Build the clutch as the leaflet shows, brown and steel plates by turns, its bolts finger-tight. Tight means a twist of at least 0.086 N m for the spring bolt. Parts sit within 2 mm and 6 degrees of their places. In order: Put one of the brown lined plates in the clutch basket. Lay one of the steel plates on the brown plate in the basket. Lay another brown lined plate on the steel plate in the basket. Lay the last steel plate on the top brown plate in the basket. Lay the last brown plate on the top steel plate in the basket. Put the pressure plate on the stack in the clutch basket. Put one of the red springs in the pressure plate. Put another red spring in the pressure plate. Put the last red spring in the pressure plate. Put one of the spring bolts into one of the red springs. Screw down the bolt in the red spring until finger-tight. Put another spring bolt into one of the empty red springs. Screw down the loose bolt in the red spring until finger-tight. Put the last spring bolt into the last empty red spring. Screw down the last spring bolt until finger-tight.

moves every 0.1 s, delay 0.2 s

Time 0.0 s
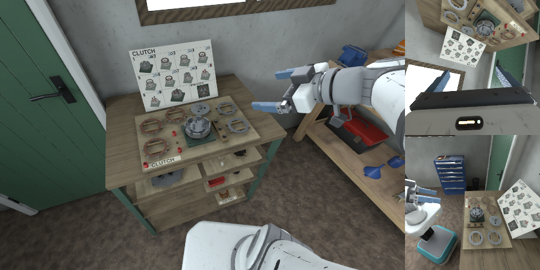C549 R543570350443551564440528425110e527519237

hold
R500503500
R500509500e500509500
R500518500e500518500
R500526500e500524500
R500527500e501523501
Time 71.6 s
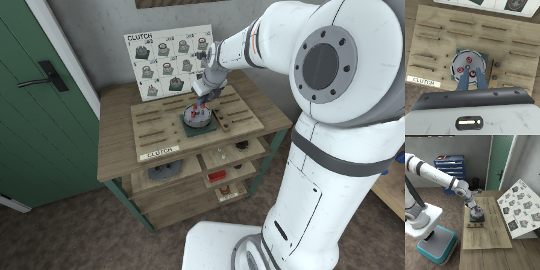C549 R500610387475591533581500559016e537518286

hold
hold
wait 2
R500504500
R501507499
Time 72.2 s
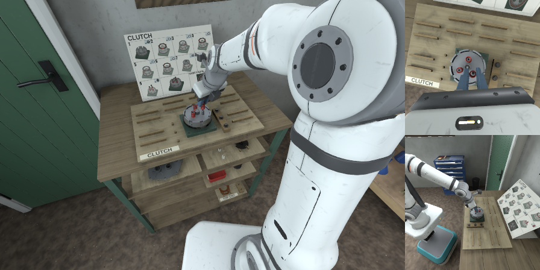C549 R500611387476591534581500559016e537518286

R501509499
R500507500
R500505500
R500502500
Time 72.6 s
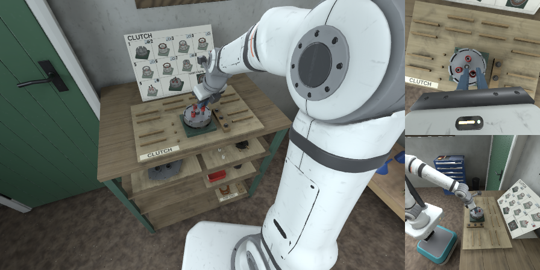C549 R500613386475591534581500559016e537518287

hold
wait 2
R500504500
R500508500
R500510500
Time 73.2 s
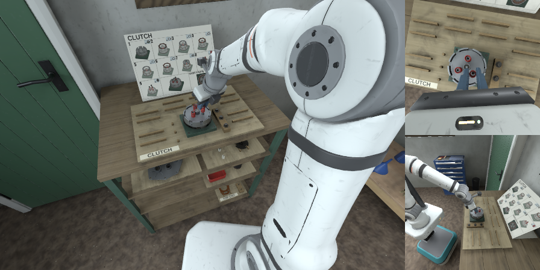C549 R500614387475591534581500559016e537518288

R500508500
R500505499
hold
hold
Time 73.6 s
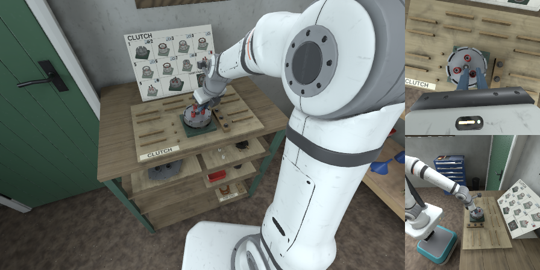C549 R500617387476591534581500559016e536519289

hold
R500500500500500500510
R500500500500500500507
hold
hold
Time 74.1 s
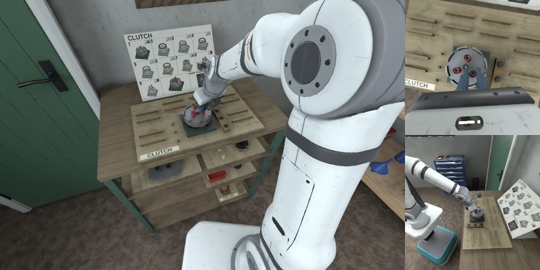C549 R500618387475591534581500559017e536519289

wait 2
R501490500500499499500
R502482500500497498500
R508482501500487493500
R514491503498476488497
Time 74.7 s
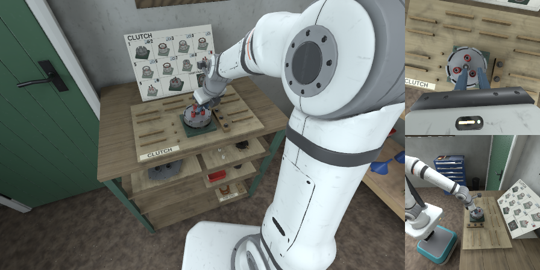C549 R501616387476591534580499559023e536519289

R521501505497464483500
R526508505495457480500
R529514505494452480500
R529519506492450482500
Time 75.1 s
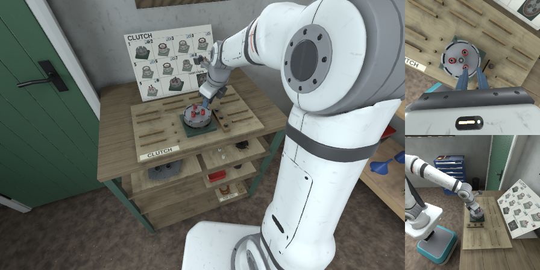C549 R507613388482596524552489584020e537519291

R528521505491452486500
R524522504491457489500
R517523502493471493500
R509523501496484496500
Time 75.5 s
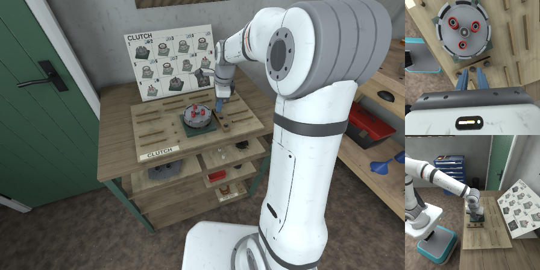C549 R518620390495600505487494599020e536524302

R503516500
R501507500
hold
R500500500500500500500
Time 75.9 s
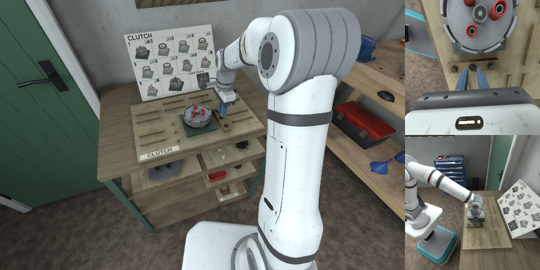C549 R521628391500600500466500594020e536527310

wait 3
R500501500500497500500
R500501500500494500500
R499502500500489500500
R499503500500486500500
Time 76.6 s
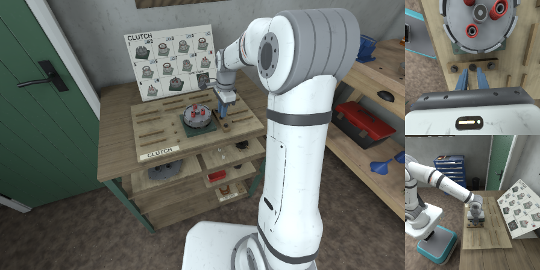C549 R521628391500600500465500594020e536527310

R499504499500485500500
R500504500500486500500
R500506500501490501500
R500509500501494501500
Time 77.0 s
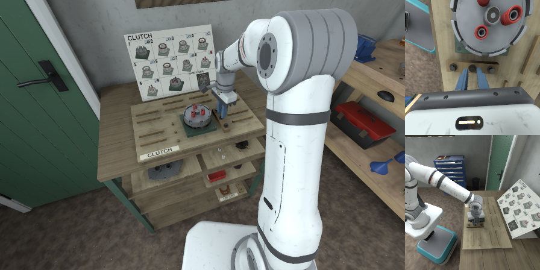C549 R521630391500600500450500586020e535528310

R500507500500497500500
R500504500
hold
hold
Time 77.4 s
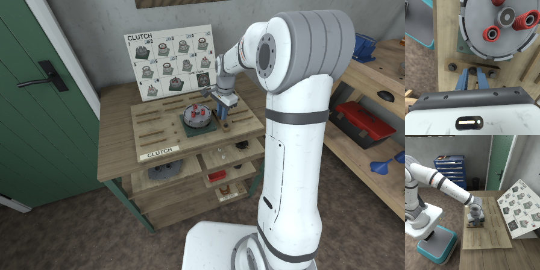C549 R521632391500600500441499581020e535528311

hold
R500499500500500500480
hold
hold
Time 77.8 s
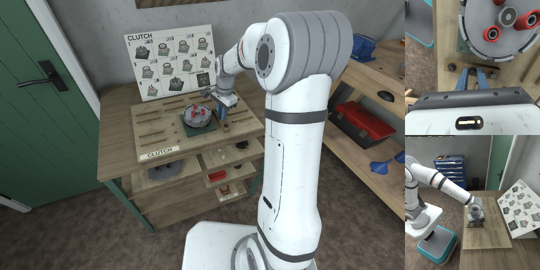C549 R521633391500600500441500580020e535528312

hold
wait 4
R500489500
R499478500500499500500
R492467498500494500500
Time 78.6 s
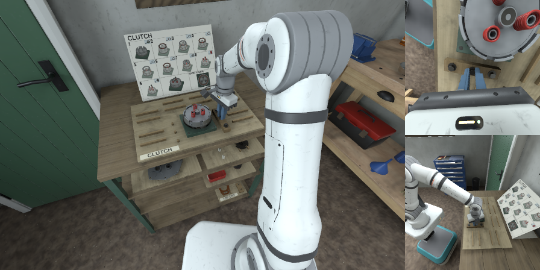C549 R521633391500600500441500580012e535528312

R484463495500488500500
R475458493500481500500
R468457490500475500500
R459464488500468500500
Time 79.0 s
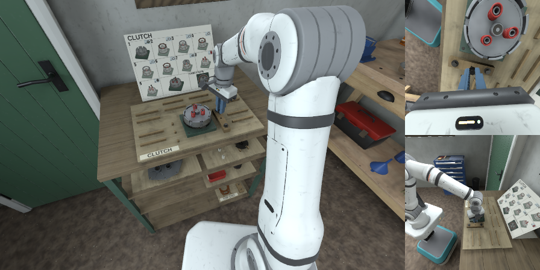C549 R518622390500600500434500576012e535526307

R454475487500464501500
R455487487499465501500
R462497489499470501500
R474509493500479500500
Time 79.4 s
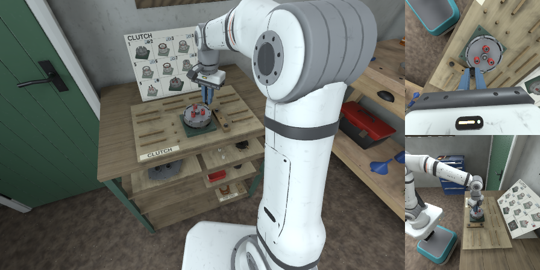C549 R506608386501600501413500549012e531523301

R485516496500488500500
R494514498
R499507500
hold
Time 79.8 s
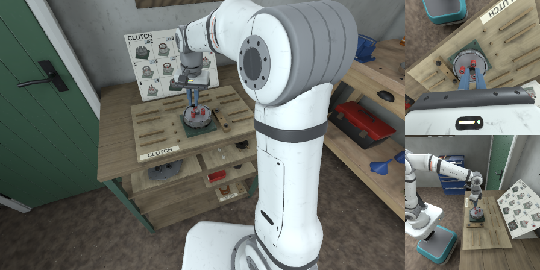C549 R492609382500600500401500513012e527524301

hold
R500500500
hold
hold
